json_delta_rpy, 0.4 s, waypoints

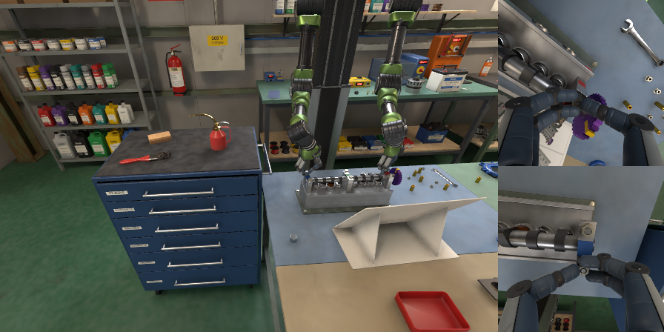R 484 -264 156, 1 -1 -100, 18 -98 1, 2, tips 0 -10 128, 12 7 130, -12 13 131. L 483 109 156, 0 0 -100, -55 84 0, 1, tips 0 8 128, 12 -13 130, -12 -8 130. Base. Camera 1364 -581 802, -83 4 -56, 6 100 -2

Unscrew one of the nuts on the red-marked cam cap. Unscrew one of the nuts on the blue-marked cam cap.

{"right": {"position": {"x": -2.8, "y": -0.7, "z": 0.1}, "rotation": {"roll": 0.4, "pitch": 0.8, "yaw": 28.6}, "grip": 0.00, "thumb": {"thumb_x": 0.0, "thumb_y": 7.1, "thumb_z": -4.3}, "index": {"index_x": 0.0, "index_y": -5.1, "index_z": -3.1}, "middle": {"middle_x": 0.0, "middle_y": -8.9, "middle_z": -5.0}}, "left": {"position": {"x": 0.6, "y": -1.5, "z": -0.8}, "rotation": {"roll": -0.2, "pitch": 0.0, "yaw": -0.3}, "grip": 0.00, "thumb": {"thumb_x": 0.0, "thumb_y": -8.2, "thumb_z": -5.0}, "index": {"index_x": 0.0, "index_y": 6.1, "index_z": -2.6}, "middle": {"middle_x": 0.0, "middle_y": 5.1, "middle_z": -2.7}}}
